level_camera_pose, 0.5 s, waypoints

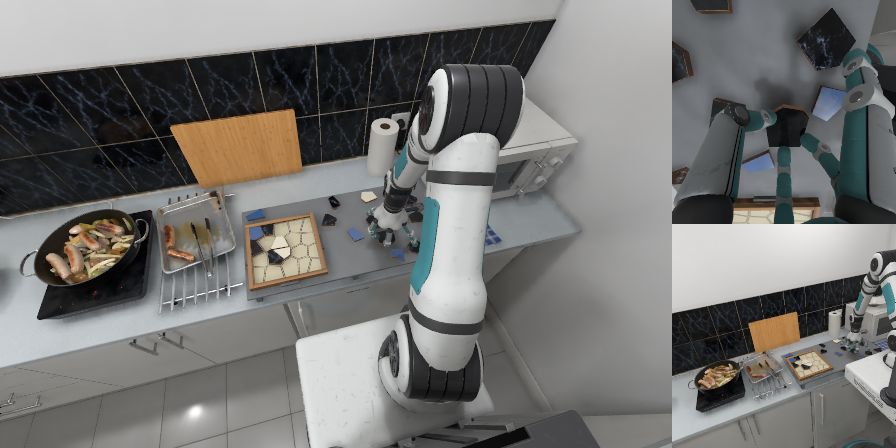R 171 792 530, 0 100 0, -66 0 -75, 42, tips 0 -28 147, 97 -31 141, 18 24 147, -17 23 147, -96 -31 142. Base. Camera 898, 0 81 59, 100 0 0
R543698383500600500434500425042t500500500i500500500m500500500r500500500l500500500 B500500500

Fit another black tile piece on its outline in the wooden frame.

R515693386500600500407500462027t500508497i497501502m495494497r505493496l506503503
